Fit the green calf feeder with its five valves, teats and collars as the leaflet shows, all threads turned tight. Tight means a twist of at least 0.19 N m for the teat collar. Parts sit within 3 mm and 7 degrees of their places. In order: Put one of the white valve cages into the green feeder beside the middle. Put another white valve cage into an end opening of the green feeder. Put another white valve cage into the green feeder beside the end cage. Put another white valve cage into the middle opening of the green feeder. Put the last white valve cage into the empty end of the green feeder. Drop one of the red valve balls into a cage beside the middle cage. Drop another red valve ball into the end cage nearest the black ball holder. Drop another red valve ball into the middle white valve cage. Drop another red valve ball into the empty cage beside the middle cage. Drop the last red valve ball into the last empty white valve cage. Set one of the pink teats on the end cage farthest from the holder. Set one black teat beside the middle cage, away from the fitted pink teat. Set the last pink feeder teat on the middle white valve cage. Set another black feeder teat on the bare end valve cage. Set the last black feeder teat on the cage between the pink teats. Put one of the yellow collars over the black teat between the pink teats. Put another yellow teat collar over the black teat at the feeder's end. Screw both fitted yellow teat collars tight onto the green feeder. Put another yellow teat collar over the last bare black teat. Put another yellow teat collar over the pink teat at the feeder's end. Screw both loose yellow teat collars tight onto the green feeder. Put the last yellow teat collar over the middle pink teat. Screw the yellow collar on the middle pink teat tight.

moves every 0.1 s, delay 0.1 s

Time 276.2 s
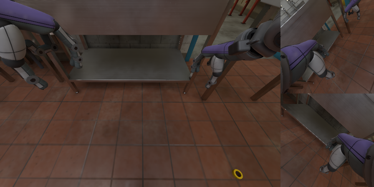C550 R554565320500600500485500599066t515506624i524587625m507587625r490540566e617538254 L459535292500600500451500413060t516491624i524416626m506416625r490460566e385528257 E500550

R524551495501513500500
R521551490501512500500
R519552487500512500500
R519552485500512500500
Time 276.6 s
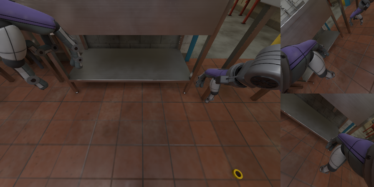C550 R564585319500600500502500600066t515506624i524587625m507587625r490540566e621541244 L459535292500600500451500413060t516491624i524416626m506416625r490460566e385528257 E500550

R519552485500512500500
R518552485500512499500
R518553483500512499500
R517552482500512500500e499511492
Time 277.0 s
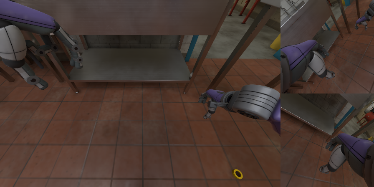C550 R572607313500600500519501598066t515506624i524587625m507587625r490540566e622544238 L459535292500600500451500413060t516491624i524416626m506416625r490460566e385528257 E500550

R517550480500511500500e498511493
R516550478500511500500e498512493
R514549475500510500500e497514493
R513549473500510500500
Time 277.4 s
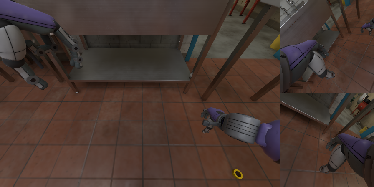C550 R579628305500600499535501594066t515506624i524587625m507587625r490540566e621549234 L459535292500600500451500413060t516491624i524416626m506416625r490460566e385528257 E500550

R513547471500510500500
R512545468500510500500
R510544465500509499500
R509542464501509499500
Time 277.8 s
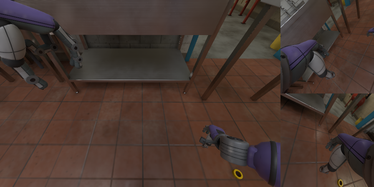C550 R584647293499600499548501588066t515506624i524587625m507587625r490540566e620556230 L459535292500600500451500413060t516491624i524416626m506416625r490460566e385528257 E500550

R508542462500509500500
R508542462500508500500e491518490
R508542461500508500500e490519490
R508541462500508500500e488521489
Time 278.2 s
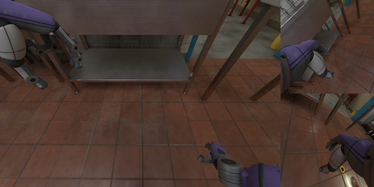C550 R588665278499600500559501581066t515506624i524587625m507587625r490540566e616564226 L459535292500600500451500413060t516491624i524416626m506416625r490460566e385528257 E500550

R508540461500508500500e487522487
R507540461500508500500e484523487
R507540462500508500500
R507536467500507500500
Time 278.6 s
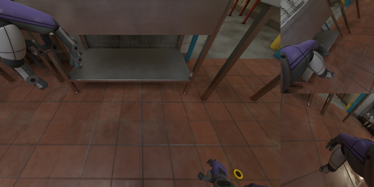C550 R591682262499600500568501574066t515506624i524587625m507587625r490540566e611572220 L459535292500600500451500413060t516491624i524416626m506416625r490460566e385528257 E500550

R506528473500506499500
R504520480500504499500
R502510491
R501503497
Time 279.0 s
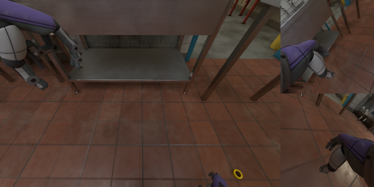C550 R594694250500600500574500568066t515506624i524587625m507587625r490540566e604580216 L459535292500600500451500413060t516491624i524416626m506416625r490460566e385528257 E500550

hold
hold
B500499500
B501496500
B502491500
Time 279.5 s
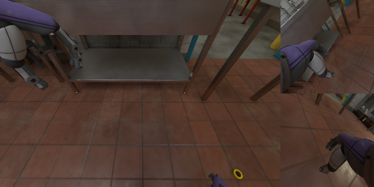C550 R594695249500600500574500568066t515506624i524587625m507587625r490540566e604581215 L459535292500600500451500413060t516491624i524416626m506416625r490460566e385528257 E500550

B504485500
B505480500
B506475500
B507472499
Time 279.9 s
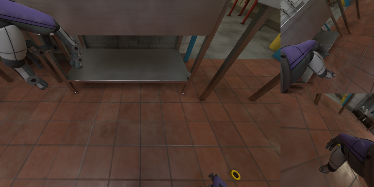C550 R594695249500600500574500568066t515506624i524587625m507587625r490540566e604581215 L459535292500600500451500413060t516491624i524416626m506416625r490460566e385528257 E500550

B508469499
B509465500
B509463500
B509461500
